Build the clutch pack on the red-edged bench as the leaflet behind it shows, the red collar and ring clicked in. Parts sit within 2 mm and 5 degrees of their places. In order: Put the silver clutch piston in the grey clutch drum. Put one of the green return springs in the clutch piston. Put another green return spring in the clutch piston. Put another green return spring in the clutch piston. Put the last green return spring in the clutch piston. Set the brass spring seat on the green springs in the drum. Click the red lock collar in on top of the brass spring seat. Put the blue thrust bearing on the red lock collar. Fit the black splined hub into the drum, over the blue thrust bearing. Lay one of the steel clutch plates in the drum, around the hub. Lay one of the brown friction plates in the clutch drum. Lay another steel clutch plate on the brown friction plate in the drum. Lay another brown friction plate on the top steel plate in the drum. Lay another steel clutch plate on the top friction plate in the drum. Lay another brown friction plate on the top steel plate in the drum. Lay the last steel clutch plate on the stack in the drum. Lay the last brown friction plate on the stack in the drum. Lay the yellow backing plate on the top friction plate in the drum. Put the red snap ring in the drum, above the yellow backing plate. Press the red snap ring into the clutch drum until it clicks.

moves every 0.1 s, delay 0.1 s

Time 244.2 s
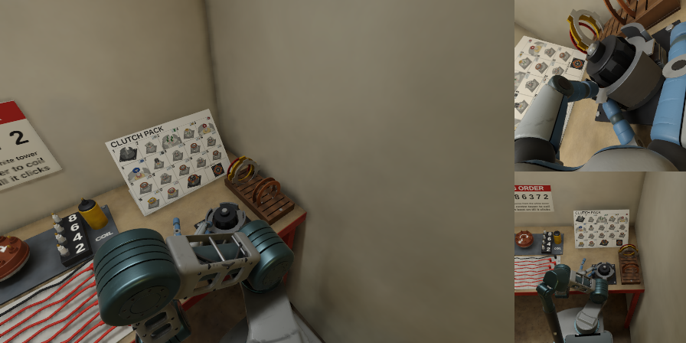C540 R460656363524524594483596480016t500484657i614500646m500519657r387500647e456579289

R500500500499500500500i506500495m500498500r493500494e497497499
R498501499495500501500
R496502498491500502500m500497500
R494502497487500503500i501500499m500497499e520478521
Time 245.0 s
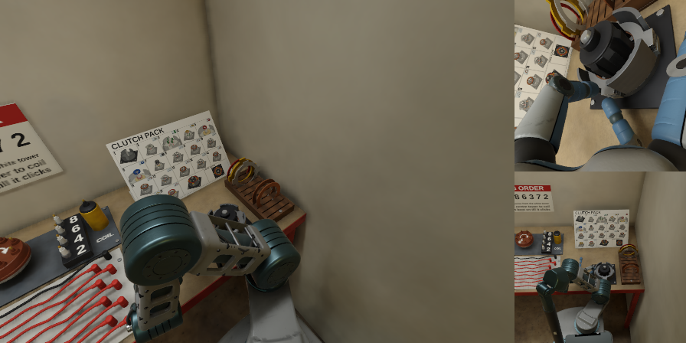C540 R456659361522546586477588458013t500484657i624500638m500516657r376500638e465569299

R491475493497506507500e516483511
R497473497501510510500e514487509
R505475502503512512500e515491508
R514479508504514513500
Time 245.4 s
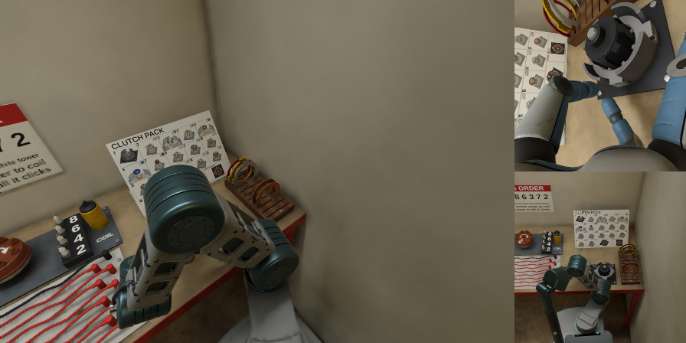C540 R453650359523555580465582454013t500484657i624500638m500516657r376500638e474561305

R519483511504514513500
R520486513504514512500
R521487515505514512500
R521489516505514512500
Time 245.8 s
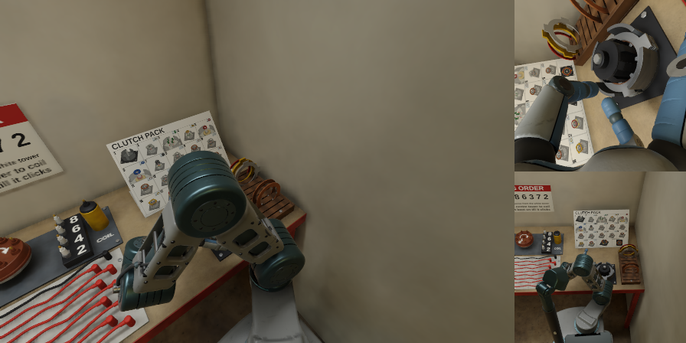C540 R460643363528555578442575468013t500484657i624500638m500516657r376500638e481558309

R521490516505514513500
R521491517505514512500
R522491518505514512500
R521491518505514512500
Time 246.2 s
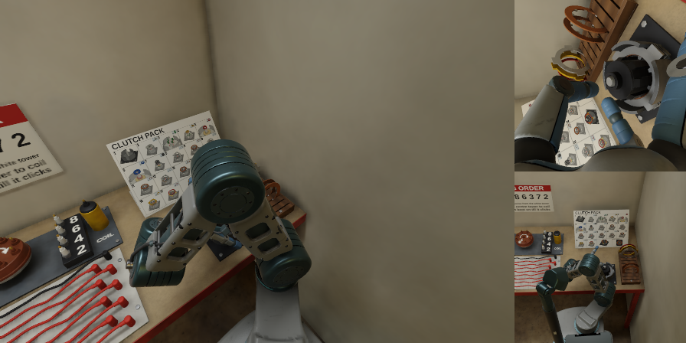C540 R469638369534556576424564487013t500484657i624500638m500516657r376500638e488556313

R521492518505515511500
R520493518505515511500
R520493518506515511500
R521492519506514511500
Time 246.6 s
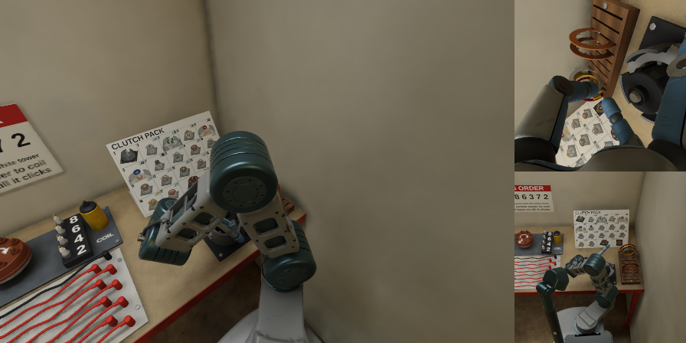C540 R479635377541557572414550509013t500484657i624500638m500516657r376500638e494555317

R521493519505514511500
R521494519505515511500
R521494519505515510500
R521494519505515510500
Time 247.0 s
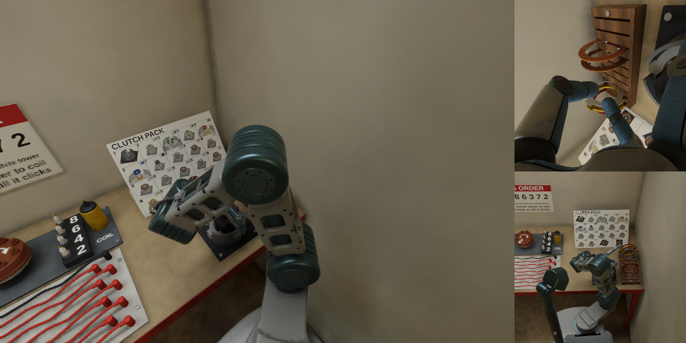C540 R488632385547558566412534532013t500484657i624500638m500516657r376500638e499554320

R522495519505516510500
R522496520504516510500
R521497520504516510500
R522499519504516510500
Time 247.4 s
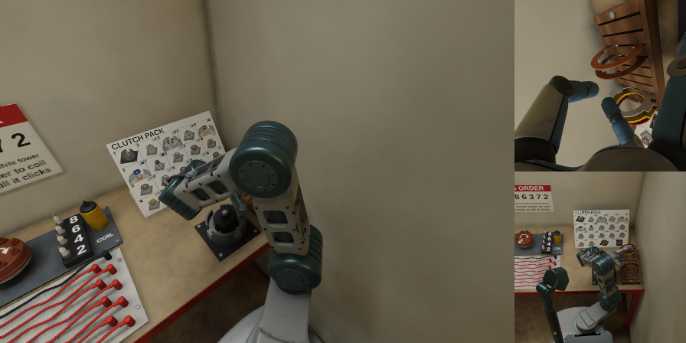C540 R497630393553561559418519554013t500484657i624500638m500516657r376500638e503554324

R522501518504515510500
R520505516503515509500
R517510513503514508500
R510516508502509505500
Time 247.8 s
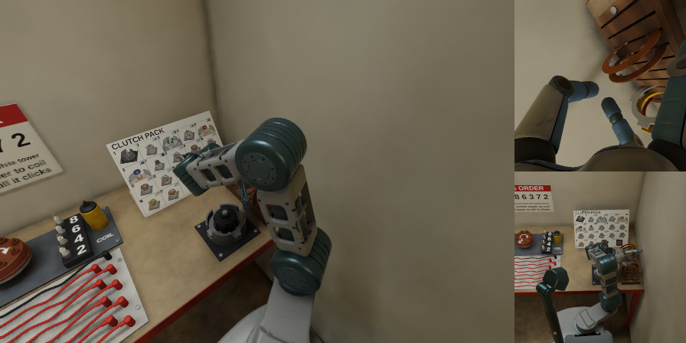C540 R507631400556566549432504573013t500484657i624500638m500516657r376500638e505555328

R504518503501503503500
R501512500500500501500
hold
hold
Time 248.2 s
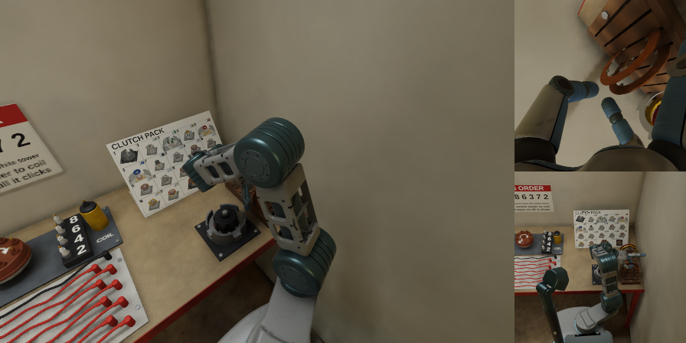C540 R510637402557568546438500578013t500484657i624500638m500516657r376500638e504556330

hold
R499508501498500499500
R499515501497500499500
R499517501
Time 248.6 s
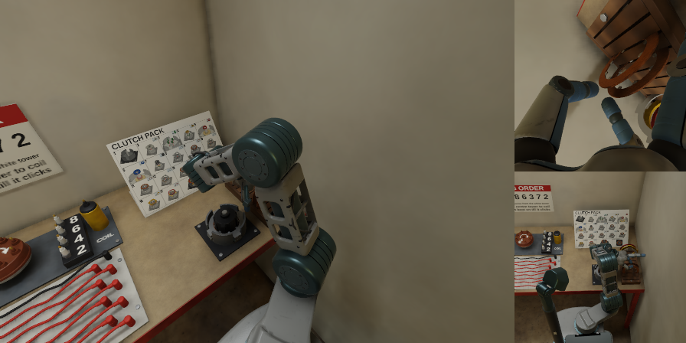C540 R509639402557569544438502578013t500484657i624500638m500516657r376500638e503557331

R500514500
R500508500
R500503500
hold
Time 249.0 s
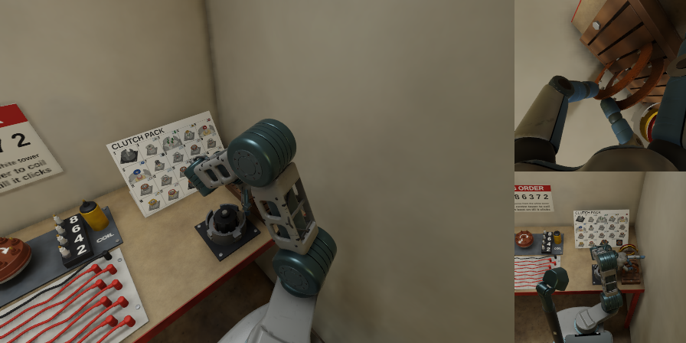C540 R509644402557569544438502578010t500484657i624500638m500514656r376500638e501558333

Rt500505500m500498501
hold
Rt500505500m500497501
Rt500505500m500496501
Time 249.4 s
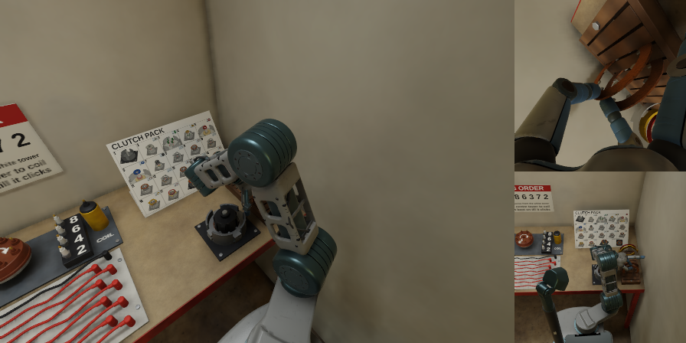C540 R509644402557569544437502578005t500488658i624500638m500512657r376500638e501558333

Rt500505500m500496500
Rt500505500m500495500
Rt500507496i499500501m500489494r501500501
Rt500519486i497500503m500469477r506500505
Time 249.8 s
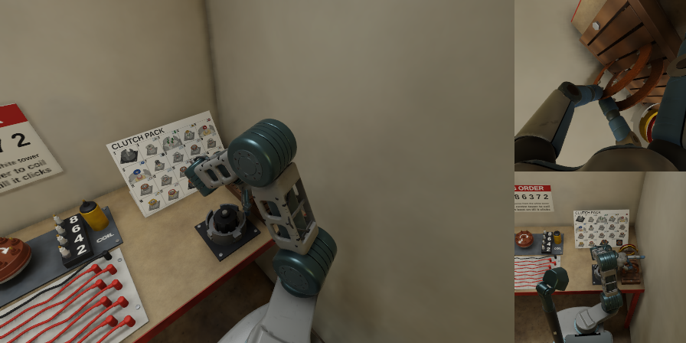C540 R509644402557569544438502578000t500492659i624500638m500510659r376500638e501558333

Rt500530474i494500506m500455457r507500506
Rt500533472i493500506m500454452r507500506
Ri492500506r507500505
Rt500532474i493500506m500455454r507500505
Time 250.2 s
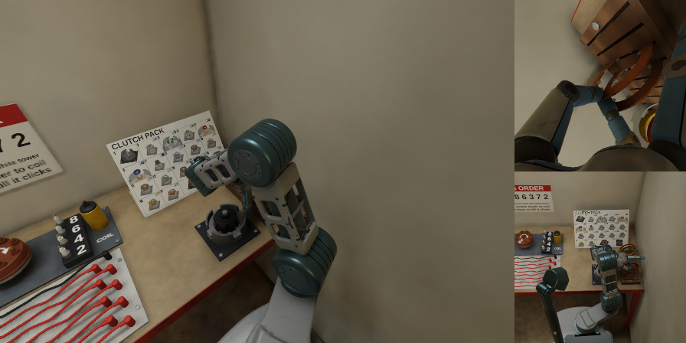C540 R509644402557569544437502578000t500493656i618500643m500508657r383500644e501558333

Ri493500505r507500505
Ri493500505r507500505
Ri494500504r507500505
R500498500i494500503r507500504
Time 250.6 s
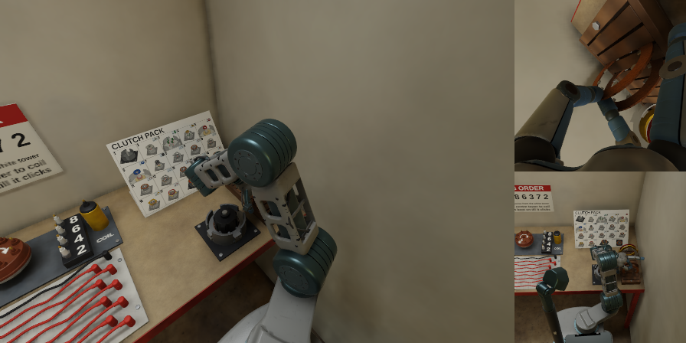C540 R509644402557569544437502578000t500493656i610500649m500508657r391500650e501558333

R500487500i496500503r507500504
R499475500i496500502
R498472498499498498500i495500503m500455453r505500503
R496476495499494496500i499500500r504500502
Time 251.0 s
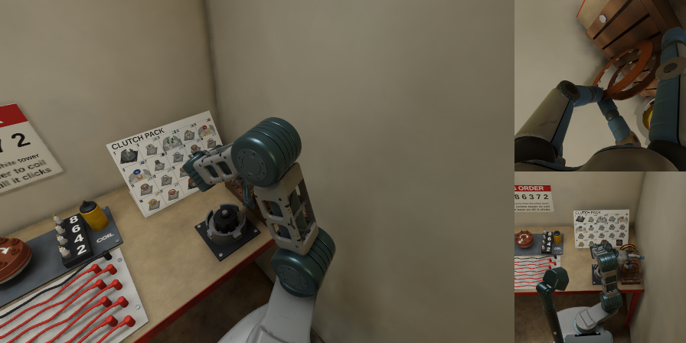C540 R509637402557569544437502578000t500493656i605500653m500508657r398500654e503557332

R493483491498489494500i498500501
R490490486497486492500
R488496483496484489500i497500502r501500500
R487499483496484489500
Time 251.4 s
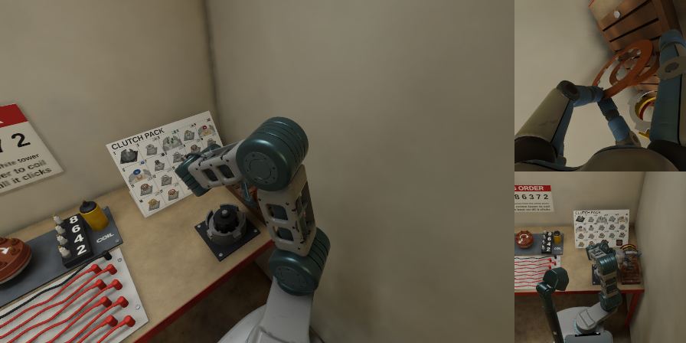C540 R506631398556566551426512566000t500493656i602500654m500508657r401500656e505554327

R486500483496485489500
R487502482495485488500i500500499r501500500
R485504482494485487500
R486504483494486487500e490504494
